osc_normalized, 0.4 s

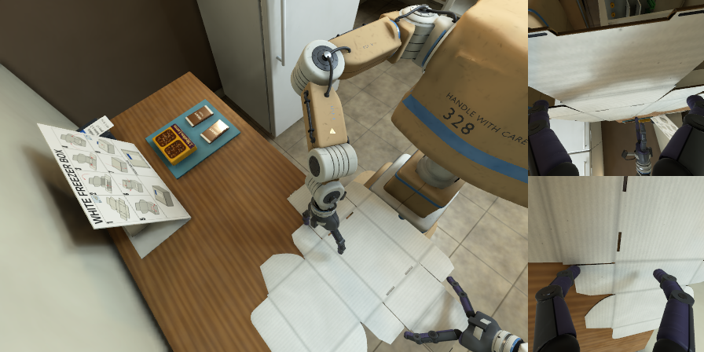R 472 -119 859, 9 23 -97, 0 97 23, 111, tips 0 -63 147, 0 65 147. L 404 185 823, 3 -69 -73, 99 -7 11, 126, tips 0 101 126, 0 -101 130. Base. Camera 667 -76 1574, -25 -38 -89, -73 67 -8

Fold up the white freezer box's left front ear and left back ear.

[-0.065, 0.124, 0.044, -0.084, 0.002, -0.020, -0.81, 0.000, -0.025, -0.008, 0.000, 0.000, 0.000, 0.027, 0.035, -0.115, -0.057, 0.126, 0.018, -1.00, 0.000, 0.000, 0.000, 0.000, 0.000, 0.000, 0.000, 0.000, 0.000]
